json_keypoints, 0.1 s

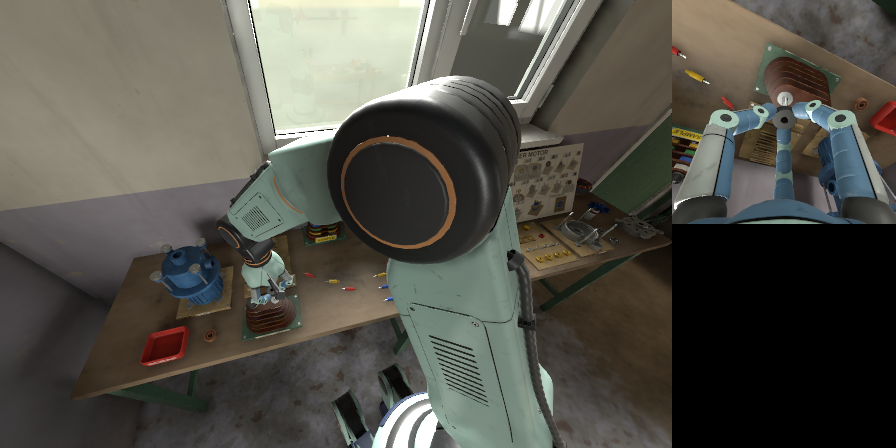R 386 202 878, 1 0 -100, 33 94 1, 22, tips 0 -18 146, 17 10 146, -16 9 146. Base. Head -26 46. Camera 51 175 1428, 63 -30 -72, -44 -90 0
{"arm": {"points": [384.9, 201.3, 998.3, 379.4, 182.2, 878.1, 393.0, 221.4, 878.4], "thumb": [0.0, -18.2, 145.8], "index": [16.8, 9.7, 145.9], "middle": [-16.2, 9.2, 145.7]}, "base": [0.0, 0.0, 0.000], "head": [-0.451, 0.800]}

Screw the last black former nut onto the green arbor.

{"arm": {"points": [383.0, 201.5, 995.6, 379.9, 189.2, 875.5, 388.5, 214.9, 875.7], "thumb": [0.0, -4.4, 139.4], "index": [-0.2, -0.6, 136.3], "middle": [1.6, -1.0, 135.5]}}
